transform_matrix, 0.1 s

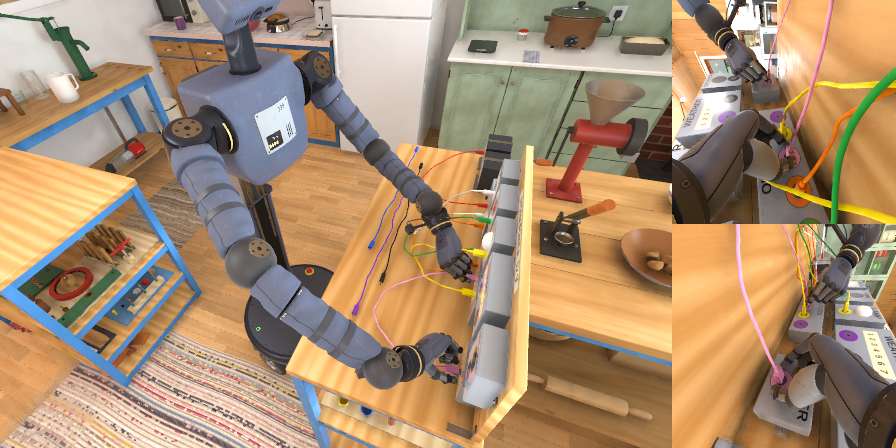R 735 -207 917, 73 18 -66, -25 97 0, 15, tips 15 26 124, 16 69 125, 6 44 73, -10 41 65, -22 39 59. L 675 52 920, 79 11 -61, -19 98 -7, 4, tips 17 -33 124, 17 -58 126, 7 -45 63, -10 -43 56, -22 -41 51. Base. Camera 743 -581 1691, -44 56 -70, 82 56 -7
right matrix: -0.643 -0.246 0.726 0.735 -0.164 0.969 0.183 -0.207 -0.748 -0.002 -0.663 0.917; gripper: 0.015; thumb: 0.015 0.026 0.124; index: 0.016 0.069 0.125; middle: 0.006 0.044 0.073; ring: -0.010 0.041 0.065; little: -0.022 0.039 0.059
left matrix: -0.590 -0.187 0.785 0.675 -0.169 0.980 0.106 0.052 -0.789 -0.070 -0.610 0.920; gripper: 0.004; thumb: 0.017 -0.033 0.124; index: 0.017 -0.058 0.126; middle: 0.007 -0.045 0.063; ring: -0.010 -0.043 0.056; little: -0.022 -0.041 0.051
base: 0.000 0.000 0.000

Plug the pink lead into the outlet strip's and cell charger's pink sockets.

right matrix: -0.643 -0.246 0.725 0.738 -0.164 0.969 0.183 -0.207 -0.748 -0.001 -0.664 0.914; thumb: 0.015 0.025 0.124; index: 0.015 0.068 0.125; middle: 0.006 0.044 0.074; ring: -0.010 0.040 0.066; little: -0.021 0.039 0.059
left matrix: -0.588 -0.193 0.785 0.686 -0.170 0.979 0.113 0.057 -0.791 -0.066 -0.609 0.918; gripper: 0.000; thumb: 0.019 -0.064 0.110; index: 0.022 -0.028 0.110; little: -0.021 -0.041 0.051
